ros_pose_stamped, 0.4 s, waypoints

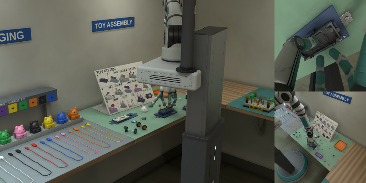R 266 -387 62, 0 0 -100, -97 24 0, 33, tips 0 -21 150, 112 -37 130, 15 22 149, -16 22 149, -113 -37 129. Base. Camera -549 1533 811, 45 -84 -30, -88 -47 0
pose: {position: {x: 0.2655, y: -0.3866, z: 0.0617}, orientation: {x: -0.615, y: 0.789, z: 0.001, w: 0.002}}
gripper: {position: 0.0333}
thumb: {thumb_x: 0.0000, thumb_y: -0.0206, thumb_z: 0.1498}
index: {index_x: 0.1124, index_y: -0.0368, index_z: 0.1296}
middle: {middle_x: 0.0155, middle_y: 0.0218, middle_z: 0.1491}
ring: {ring_x: -0.0157, ring_y: 0.0216, ring_z: 0.1492}
little: {little_x: -0.1127, little_y: -0.0367, little_z: 0.1293}
base: {forward: 0.0000, left: 0.0000, turn_left: 0.000}

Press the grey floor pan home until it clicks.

pose: {position: {x: 0.2659, y: -0.3851, z: 0.0596}, orientation: {x: -0.615, y: 0.789, z: 0.001, w: 0.002}}
gripper: {position: 0.0211}
thumb: {thumb_x: 0.0000, thumb_y: -0.0101, thumb_z: 0.1473}
index: {index_x: 0.1123, index_y: -0.0369, index_z: 0.1297}
middle: {middle_x: 0.0129, middle_y: 0.0174, middle_z: 0.1491}
ring: {ring_x: -0.0132, ring_y: 0.0186, ring_z: 0.1493}
little: {little_x: -0.1124, little_y: -0.0363, little_z: 0.1296}
base: {forward: 0.0000, left: -0.0001, turn_left: 0.000}
